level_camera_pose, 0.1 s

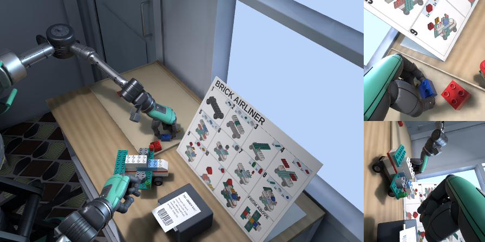R -119 755 511, 62 71 34, -13 -34 93, 0, tips 21 44 80, 17 48 124, 6 44 75, -10 40 66, -22 39 60. L -58 868 831, -1 100 -1, -100 -1 0, 14, tips 15 -27 124, 15 -68 125, 6 -43 67, -10 -40 59, -21 -40 53. Base. Camera 1717, 0 69 72, 100 0 0
R470689378562571534487466593000t500500500i500500500m500500500r500500500l500500500 L486717458499600499400499500014t500500500i500500500m500500500r500500500l500500500 B500500500

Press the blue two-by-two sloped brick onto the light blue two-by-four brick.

Rt500501500 L486713458499600499400499500001t501486496i503513497m500500498r500499498
